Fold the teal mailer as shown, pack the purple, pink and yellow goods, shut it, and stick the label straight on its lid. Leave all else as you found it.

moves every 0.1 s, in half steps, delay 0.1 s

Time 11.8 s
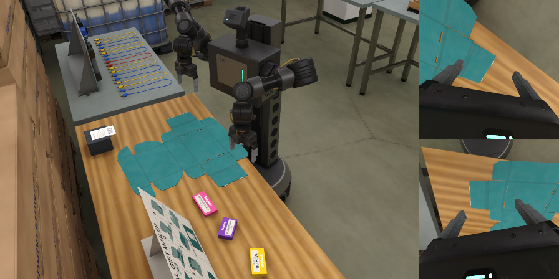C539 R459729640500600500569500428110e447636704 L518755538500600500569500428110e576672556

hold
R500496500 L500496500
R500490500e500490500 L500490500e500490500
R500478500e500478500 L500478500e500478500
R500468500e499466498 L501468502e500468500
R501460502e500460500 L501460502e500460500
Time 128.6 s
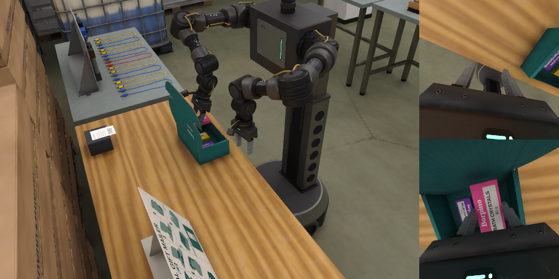C539 R467755601470594485456500590055e459654651 L519747538500600500441500581059e558653498

hold
hold
R503504500500498503500
R503530500
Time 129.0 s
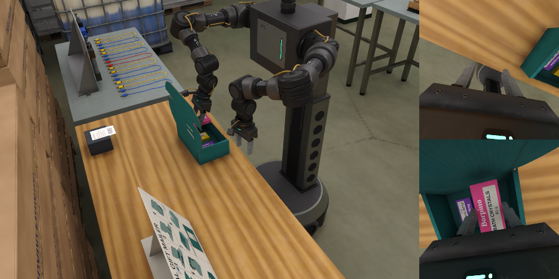C539 R467755600470594485456500590055e459654651 L519748538500600500441500581059e558653498

R502560499
R500576500
R498574501
R498556501
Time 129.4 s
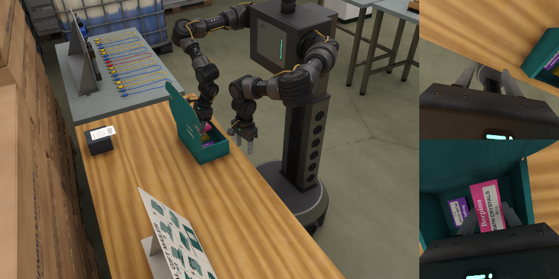C539 R468767600469594485455499589055e459663649 L519748538500600500441500581059e558653498

R501538502500500500510
R503518500
hold
R500500500
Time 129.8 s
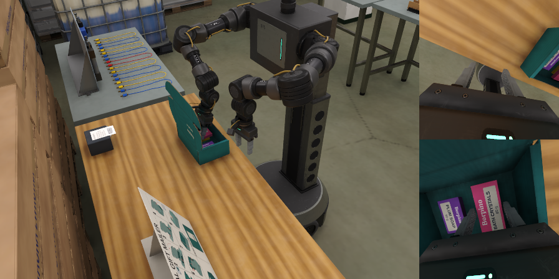C539 R468774600469594485455499589065e460670649 L519747538500600500441500581059e558653498

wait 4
R498500501
hold
hold
hold
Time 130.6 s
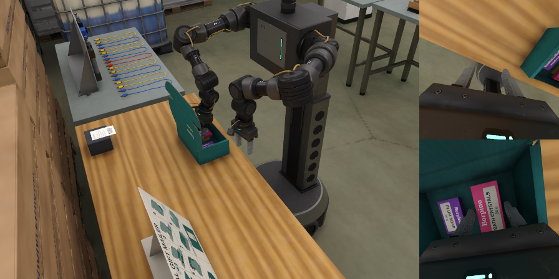C539 R467774600469594485455499589065e460670649 L519748538500600500441500581059e558653498

R501498502500500500513 L477496499522484494491
R500498500 L455490497542468490500
R495500488 L441486493550460488500
R491504481 L441484493553460488500
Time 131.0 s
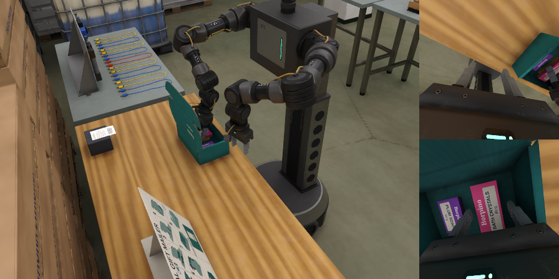C539 R467774601469594485455499589078e460670649 L513746538503598519430489570050e560655497

R494522487 L439484495553460488500
R496538495 L439482495550460488500
R500540500 L437480495550460488500
R501528502e505518496 L435478493552460489500
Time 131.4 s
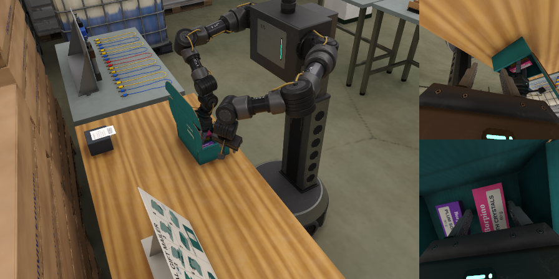C539 R466780598469594485455499589077e461675648 L499742537501581558410475536050e559664497

R501516502e502508499 L437480492552460489500
Re502508499 L434482489552460486500
L431482489552460486500
L428480488553460488500
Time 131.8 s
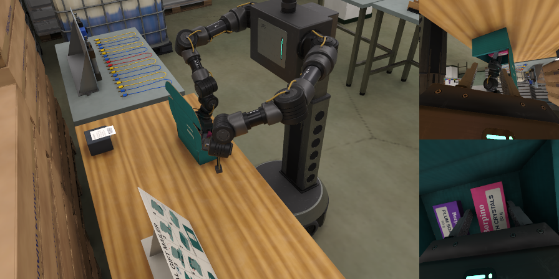C539 R466780598468594484455500589077e461675648 L488738535489559580403476504050e555671499

L430478484552460489500
L432478483550460488500
L430478481552460486500
L433480487549462489500
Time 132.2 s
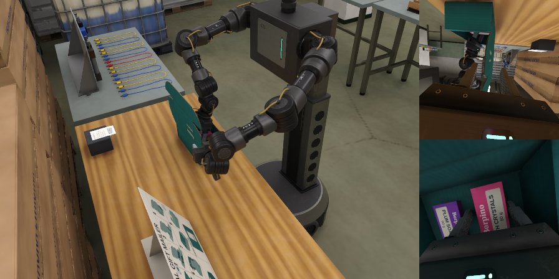C539 R466780598469594484455500589077e461675647 L472733532466525591406493466050e547685507

L449488518532476494500
L471498552513490497500
L505500557
L533500543
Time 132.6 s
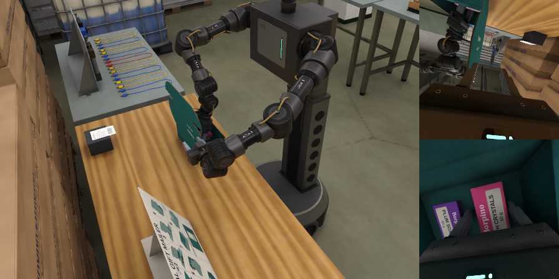C539 R466780598469594484455500589077e461675647 L465731538457513589410502456050e547693509

L542498535503500503500
L535498543507500505500
L521498554512500508500
L508500557518500508500
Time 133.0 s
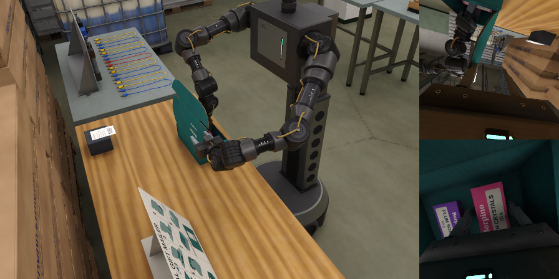C539 R466780598469594484455500589077e461675648 L473731547456510589410501456049e561707507

L496500559523500511500
L487500554528500513500
L480500550528500513500
L476502542525498513486
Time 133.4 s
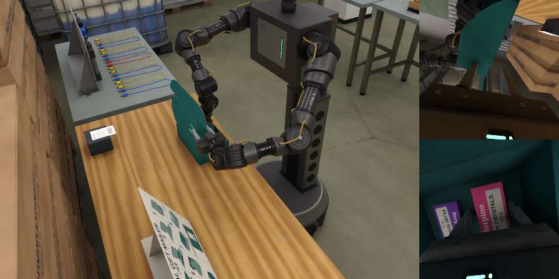C539 R466780598468594484455500589077e461675648 L473731558456491589410502456050e564718513

L474502534515498508500
L474504528507500505475
L475502520501500502500
L475502511500500500490
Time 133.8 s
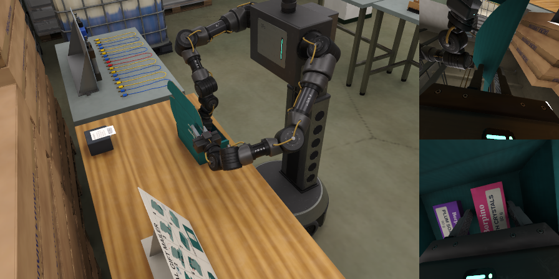C539 R466780598468594484455500589077e461675647 L469731564457480588410501456023e560723519

L479502503500500500484
L483502499
L489502499
L493502501
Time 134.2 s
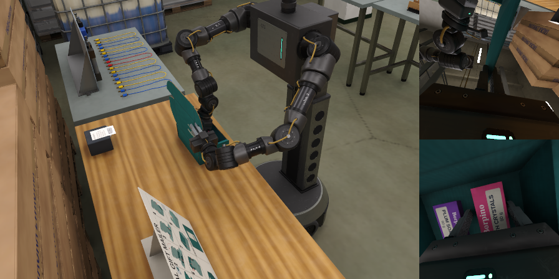C539 R466780598469594484455500589077e461675647 L466731564457480588410501456006e556721520

hold
hold
R511466506 L496506501
R525416513 L496512501
R540384521500502500500e499406498 L497512503e498500501
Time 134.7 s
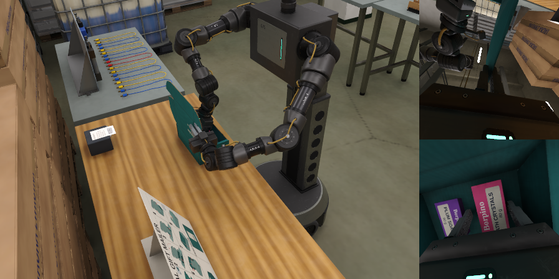C539 R468772599469594485455500589078e460669648 L465731564457480588410501456007e556721520

R553392533499504496472e501406502
R540422542494512481500e476440548
R521450548490522461500e448470604
R505468554485530449500
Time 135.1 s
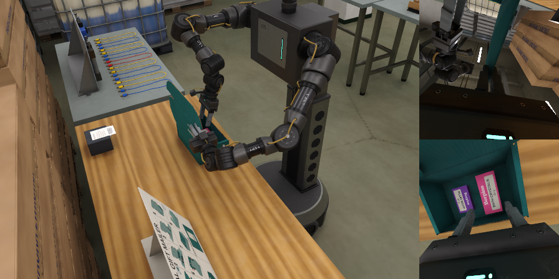C539 R477755607480596483463509593053e455656657 L466731564457479588410501456006e556721520

R502472554484532445500
R504472553484532445500
R505472551482532446500
R502470551482534446500
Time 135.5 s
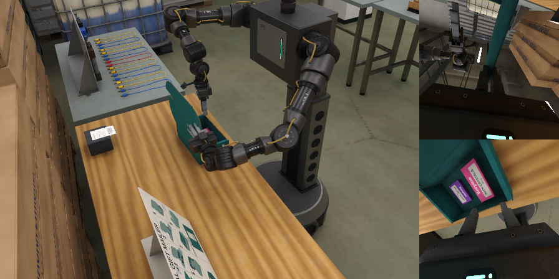C539 R478750616508596473489527596050e448658681 L465731565457480588410501456006e556721520

R502470551482532446500
R500468548482530446500
R496468546482530446500
R476472537483532448500
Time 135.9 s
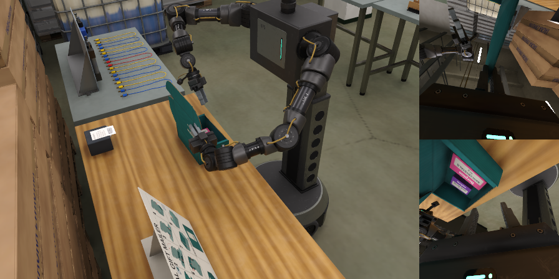C539 R478744627535583456523538590050e447665713 L465731565457480588410501456006e556721520

R455474524485532447500e526526584
R431478510483532448500
R415480503483532448500
R408480501482530446500
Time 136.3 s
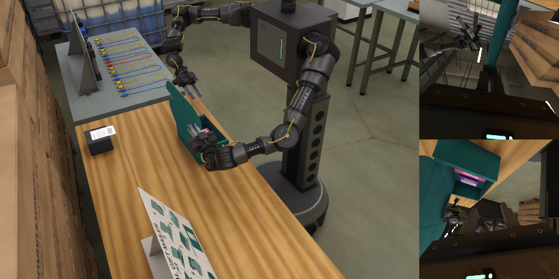C539 R465738631550557435560531574050e453673733 L465731565457480588410501456006e556721520

R404478500482532446500
R404480500483532448500
R401480499483532448500
R401482494483528454500
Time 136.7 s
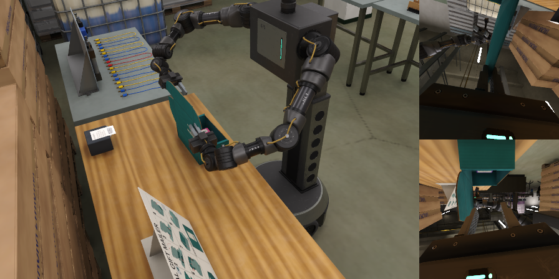C539 R445733632550529418583511555050e456684734 L465731565457480588410501456006e556721520

R398486481487524461500
R397492455492516475500
R408498435
R459500427
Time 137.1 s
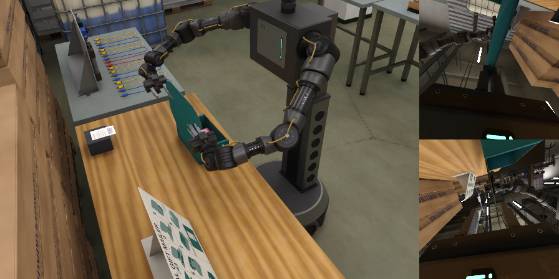C539 R426731627544514411590498545050e454691725 L465731565457480588410501456006e556721520

R518500433
R550500466
R558498499
R557500511496500498500
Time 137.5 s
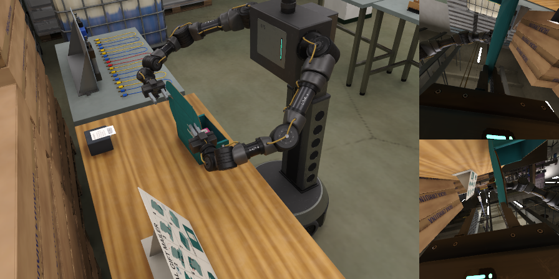C539 R430731617544514411590498544050e453694719 L465731565457480588410501456006e556721520

R561500500492500497500e517518541
R559500483488500495500
R554500471485500492500
R548500461478500487500
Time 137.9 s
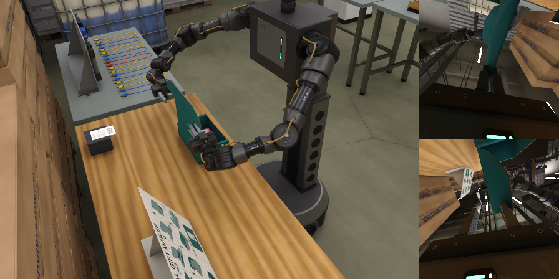C539 R442731616544505410590499544050e457699725 L465731565457480588410501456007e555720520

R538500456472500487497
R528500456472500487500
R521502457475502487500
R514502461485502492489
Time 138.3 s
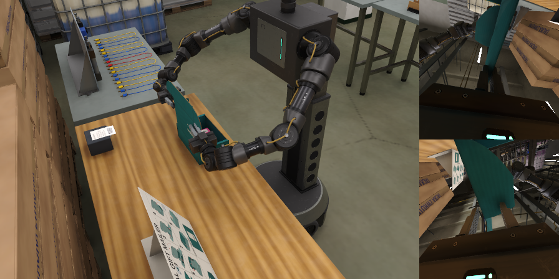C539 R448731607544484411590498545047e461712718 L465732565457480588410501456006e556720520

R509500465493500498475
R500500470
R497500476500500500490
R493500483500500500490
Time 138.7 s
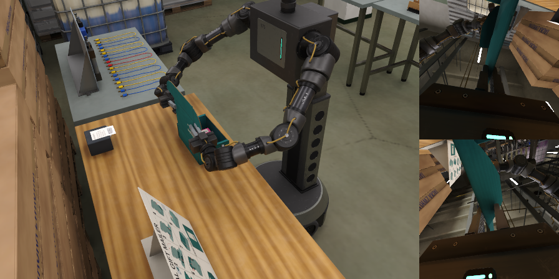C539 R449731602543481412590499544017e462714713 L465732565457480588410501456007e556720520

R492500488500500500492
R493500492500500500493
hold
hold
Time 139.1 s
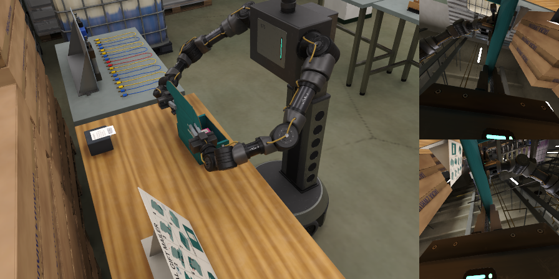C539 R447731601544481412589499545007e461714711 L465732564457480588410501456006e556720520

R521504508492500521500 L521506511487498519500
R543508518480502541500 L541508522478498538500
R555516526472502554500 L554514528471500552500
R555524526472500556500 L554522528471500555500
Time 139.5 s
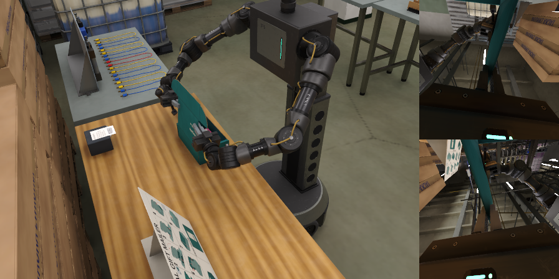C539 R453732604547481414588519543007e461714714 L471732567460481589412481456007e560722519

R551532524472500556500 L549530526472500556500
R550538523472500556500 L548536524471500558500
R545544521474502558500 L544542523469500556500
R539548517472502556500 L538546519472500554500
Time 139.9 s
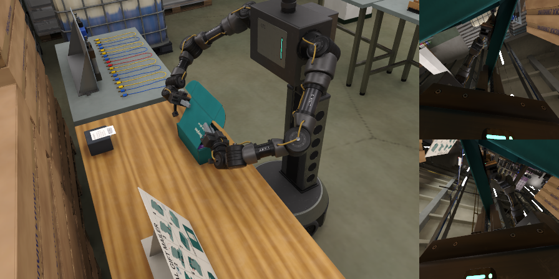C539 R465738609555485417569564534007e461711719 L482739573468485593432435466007e568723515

R532548515476500551500 L531546518474500549500
R525542510482498543520 L525542513476502540520
R517530507499490533500 L515530508476510518500
R510520505517480522500 L511518504472520498500
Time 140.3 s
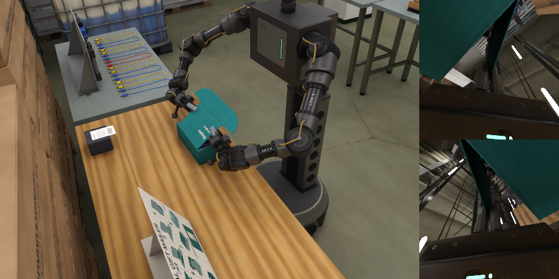C539 R470746612559491420547585525012e460710718 L488746576472491596452415478006e570722513

R502510506529476517500 L510510499470526487500
R501510507531474518521 L510508499467526484525
R499508511537474521500 L510508496463526482500
R498506513542474524500e463396440 L509506492457526482500
